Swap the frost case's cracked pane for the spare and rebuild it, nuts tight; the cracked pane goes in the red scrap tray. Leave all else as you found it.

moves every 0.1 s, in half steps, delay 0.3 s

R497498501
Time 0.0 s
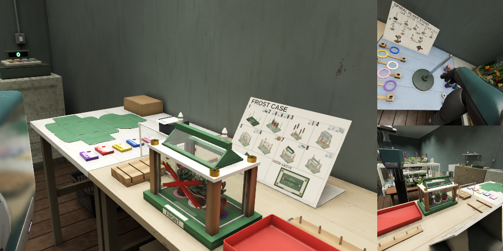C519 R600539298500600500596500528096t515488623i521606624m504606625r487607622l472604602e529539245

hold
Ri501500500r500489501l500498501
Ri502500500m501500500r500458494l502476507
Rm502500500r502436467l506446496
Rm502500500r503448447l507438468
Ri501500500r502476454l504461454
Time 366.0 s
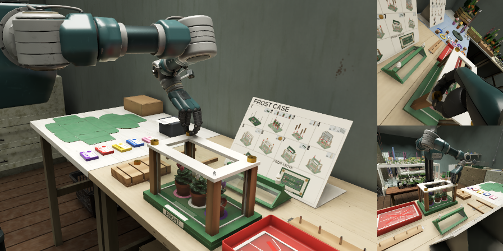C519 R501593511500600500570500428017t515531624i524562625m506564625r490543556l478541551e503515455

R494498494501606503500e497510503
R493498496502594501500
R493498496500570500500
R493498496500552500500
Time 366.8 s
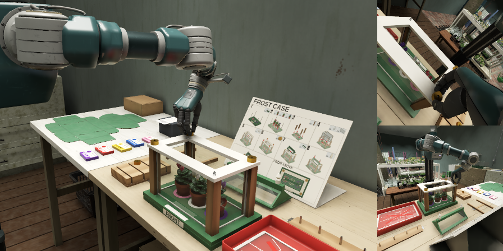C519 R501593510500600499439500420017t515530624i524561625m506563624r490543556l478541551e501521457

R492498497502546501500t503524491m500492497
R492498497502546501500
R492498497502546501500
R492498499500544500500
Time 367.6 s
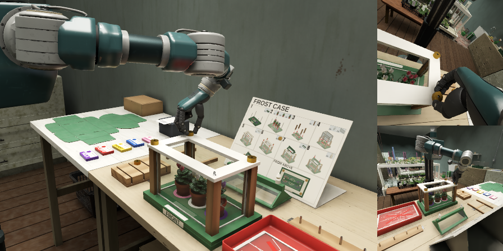C519 R501593510500600499403499477017t514531624i524561625m506563625r490543556l478541551e507523444

R494498500503546499500
R494498500503546499500
R494498500503546499500
R494498500503546499500
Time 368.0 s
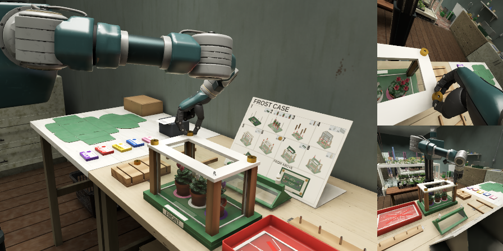C519 R501593510499600499401499512016t514531624i524561625m506564625r490543556l478541551e510524435

R496498501503546499500
R496498501503534499500t505523491
R496498501501516498500
hold
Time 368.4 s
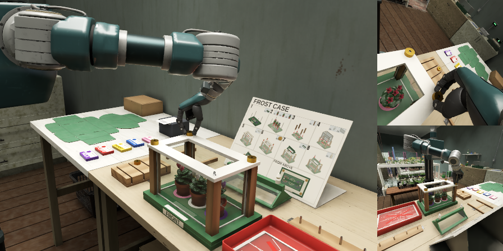C519 R501593510499600500411500546016t514531624i524561625m506564625r490543556l478541551e513523426

hold
hold
Rt504518494i498493498m500491497
Rt503513496i499495498m500494497
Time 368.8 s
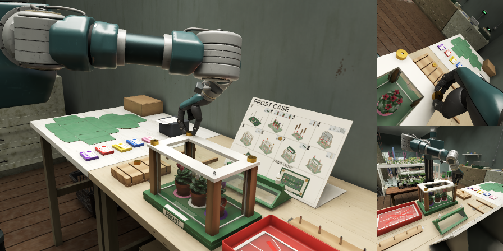C519 R501593510499600499417500556016t515532624i524562625m506564625r490543556l478541551e513522422

Rt501504499i500498499m500498499
R496498501500488500500t499500500i501500500m500501500
R496498501501448498500t500499499i500501500
R496496501501406498500t500499499i500502500m500502500
R495496503500386500500t500499500i500503500m500503500
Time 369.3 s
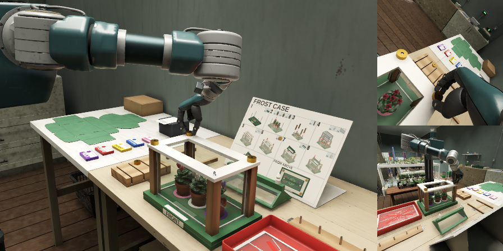C519 R501593510500600500417500555018t515531624i524562625m506564625r490543556l478541551e513522422

R495498503498382499500t499496500i500505500m500505500r500499501l500499501
R496498501498382499500t499496500i500505500m500503500r500499502l501498503
R496496499498382499500t499496500r500498506l500498505
R496496499499382497500r500499504
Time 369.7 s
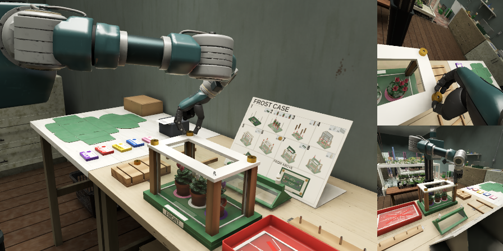C519 R501593510500600501400500500023t515528624i524564625m506567625r490543556l478541551e510524437

R498498499499380497500t500500501r500497504
R498500499499380497500r500498503l501500502
R500500500499382497500t501503500i500499500m500498500r500500505l501500504
R500500500499382497500t501504500i499500501e497460509
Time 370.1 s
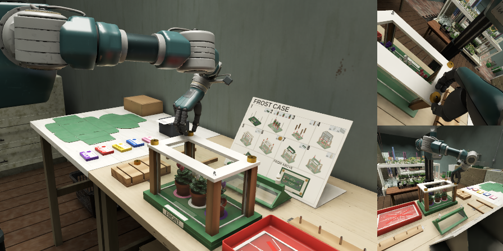C519 R500593510499600501437500422031t515523624i524569625m506570625r490541561l478539555e502523455

R497500501499392497500t501508498i499498500m500496499r500501500l500500501
R496498501498434499500t500505500i500497500m500496500r500500501l500500501
Rt500504500i500495500m500496500
R498500499500498500500t499497501m500496501
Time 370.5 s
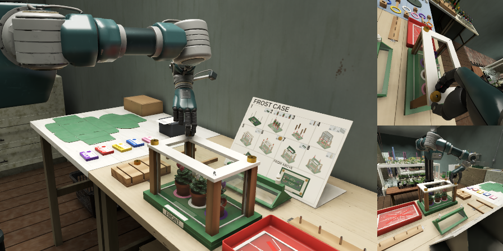C519 R501593510499600500521501402029t515525624i524569625m506568625r490540565l479539559e500516459

R498500499i500496500m500496500
Ri500501500m500495500
Ri500501500m500495500
Rm500495500
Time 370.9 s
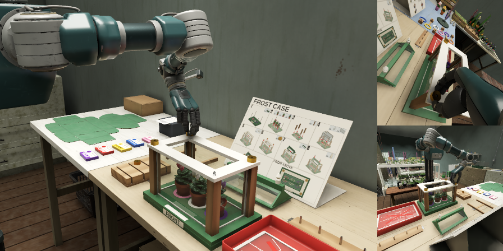C519 R501593510499600500549500413021t515529625i524565625m506564625r490540566l479539560e500513458

Rt501505499i500498500m500499499
R495500503t501510498i500495499m500498498r500500498l500500498
R493500502t501513497i499494498m500496497r500500497l501500497
Rt501508498i499496499
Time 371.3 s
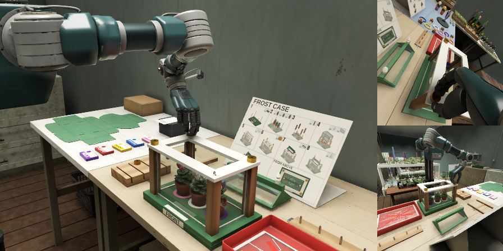C519 R501593510499600500549500413021t515526625i524565625m506560626r490540566l479539560e500513458

R496498501t500507498i499495499r500500497l501501497
Rr500500497
Rl500500498
Rt501512497i499493498m500493497r500500497l500500498
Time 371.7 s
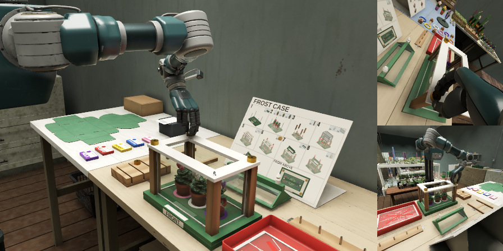C519 R500593510499600500549500413017t515530624i524564625m506560625r490540563l479539557e500513458

Rt501515495i499491497m500491496l500500498
R496498501501512498500t501518495i499490497m500490496r500500497l500501498
R496498501501530498500t501516495r500501498l500501498
R496498501500540500500t502515495i498491497m499491496l500501498
R496498501499544502500t502515496r499501499
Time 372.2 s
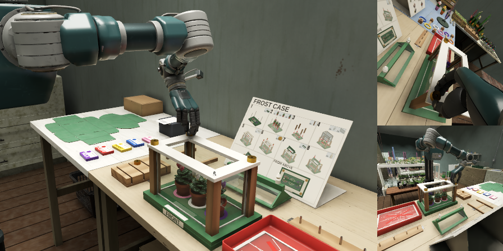C519 R500593510499600500548500413017t515530624i524563625m506560625r491540560l479540554e500513458

R496498501500546500500r499501499l500501499
R496498501500546500500
R496498501500546500500t503517495i498490497m500490496r500501499
R496498501500546500500t503516495i499491497m500491496r500501499
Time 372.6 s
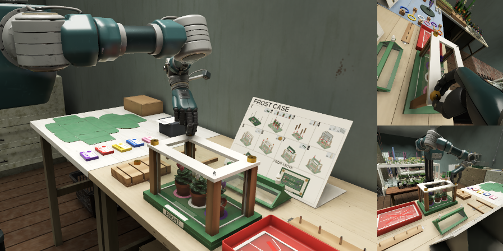C519 R500593510500600500523500403016t515531624i524563625m506560625r490541558l478541552e499516460

R494498500500546500500t503519494i498490497m499490496
R496500501500546500500t504521493i498489497m499488495r500501499
R496500501500546500500t505522492i498488496m499488494
R496498501500546500500
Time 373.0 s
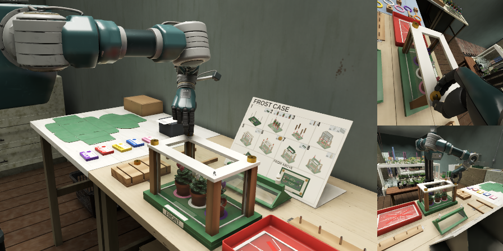C519 R500593510500600500493500400016t514530624i524563625m507560625r490542557l478542551e499519460

R496500501500540500500
R496500501500528500500
R496498501502518501500t509522493
R496498499500496500500
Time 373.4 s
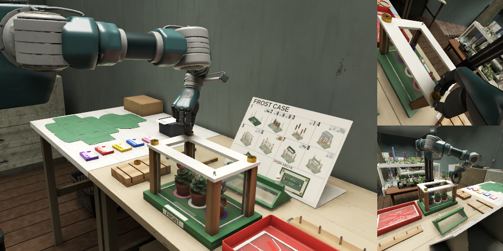C519 R500593511500600500455499411015t512531624i525562625m506560625r490543556l478542551e500522459

hold
Rt510522492m499489495
hold
hold
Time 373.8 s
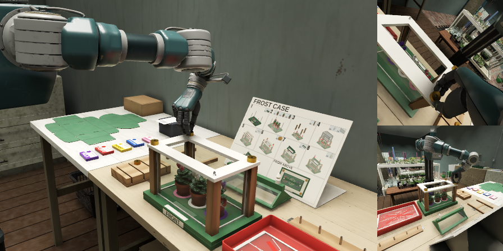C519 R500593511499600500446499416014t511531624i525562625m506559625r490543556l478542551e500523458

R496500499501522498500t510522492i496488495m500491496
R499500497501544498500
R499500497500552500500
R499500497500550500500
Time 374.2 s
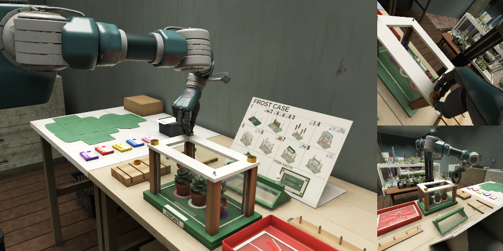C519 R500593511500600500446499416013t512531624i525562625m505557624r490543556l478542551e500522458

R498500499500532500500t513522492i497487496
hold
hold
Rt515522492i497486495m500492496
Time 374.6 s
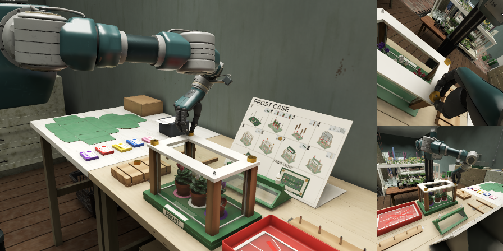C519 R500593511500600500420500439014t510532623i524562625m506558625r490543556l478542551e503524453

Rm500496498
hold
R501502492500506500500
R503502492500524500500t511518494i498487496m500499500
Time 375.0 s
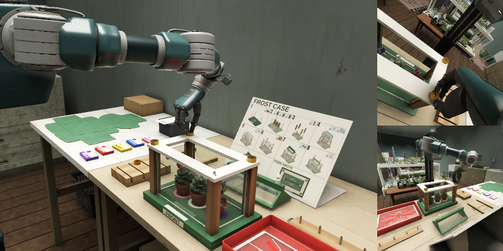C519 R500593512500600500419500441011t513532624i523563625m506554623r490543556l478542551e503524453

R502506494499540497500t501511497i500492498m500497499r500500501
R502508494498532499500t501513496m500497499l500500501
hold
Rt503515495i499495498m500495498
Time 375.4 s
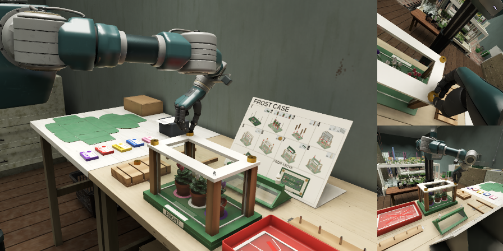C519 R500592512500600500413500451005t516536623i522558624m506554623r490543556l478542551e504524451

hold
Rt503516494i499493498m500494497
Rt503517493
hold
R501508492t502510496i499498499m500500499r500499501l501499501
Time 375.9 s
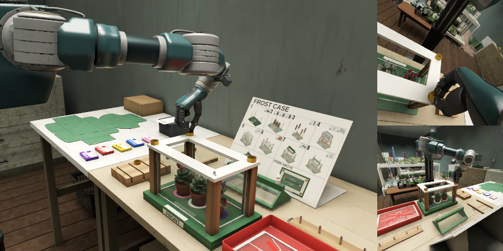C519 R500592512499600500409499460004t514537623i523557624m506554624r490543557l478542552e505524449

Rt501495500i500508501m500511501r500498504l500499503
R501506492t501485501i501515501m500518501r500498508l500499504
Rt501482502i501516502m501520502l500499503
R499504496501500498500t501480502i501515501m500512501l500499502
Rt502484502i500505501m500504501r500500502l500500502
Rt500497500i499500500
Rt500503500i500498500l501500502
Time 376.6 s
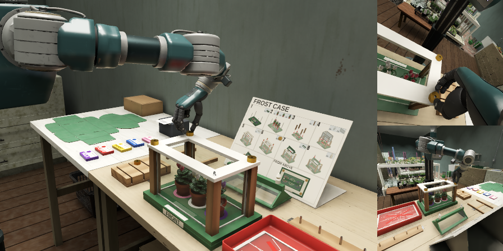C519 R500592511499600500409499460018t514534622i523566625m506566624r490540563l478541555e505524448

Rl501499502
hold
R496484499500498500500t500502500i500498500m500498500
R496460499500494500500t500507499i499496499m500496499r500500499l500500499
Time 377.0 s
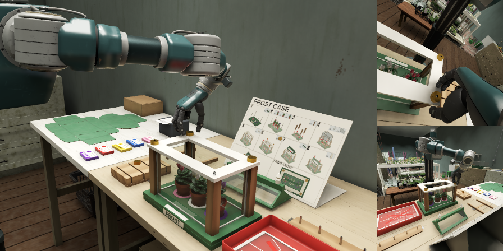C519 R501593511500600500408500460042t515517624i523574626m506574626r490540566l478540558e505525448

R496458501500474500500t500502500i500498500m500498500r499500500l500500501
R496478499500440500500t500499500i500501500m500501500r500500501
R496494501498416499500m500502500r500500501
R496500501499408497500t500498500
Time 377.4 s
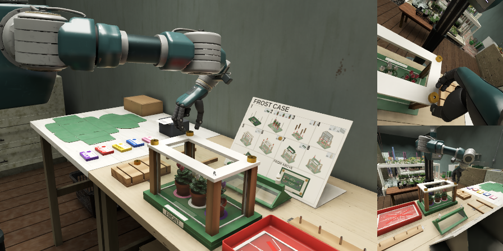C519 R501589511500600500409500458035t515522624i524572625m506572625r490540566l479539559e506522448

R496502499501406498500e479468537
R499502497498406499500
R499502497498408499500
R496502499498408499500e494470504
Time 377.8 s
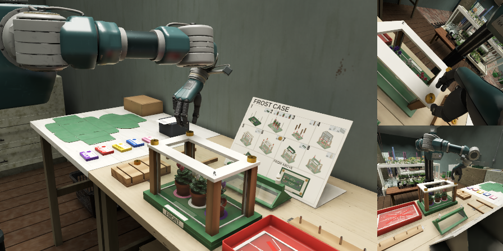C519 R501586511500600500445500416037t515521624i524572625m506573625r490540566l478539560e502519456

R497500501501416498500
R497500501501428498500
R496500499500450500500
hold
